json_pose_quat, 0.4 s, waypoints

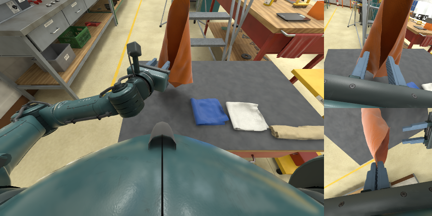R 560 -54 1212, 6 25 -97, -94 33 3, 2. L 463 5 1053, 92 -35 -18, -35 -93 -1, 36. Base. Head 0 54. Camera 102 0 1299, 58 0 -81, 0 -100 0
{"right": {"position": [0.560, -0.054, 1.212], "rotation": [0.099, -0.571, 0.811, 0.086], "gripper": 0.002}, "left": {"position": [0.463, 0.005, 1.053], "rotation": [0.110, 0.755, -0.143, 0.630], "gripper": 0.036}, "base": [0.000, 0.000, 0.000], "head": [0.001, 0.950]}

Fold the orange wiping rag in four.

{"right": {"position": [0.560, -0.055, 1.212], "rotation": [0.100, -0.570, 0.811, 0.086], "gripper": 0.000}, "left": {"position": [0.476, -0.007, 1.051], "rotation": [0.063, 0.766, -0.084, 0.634]}}
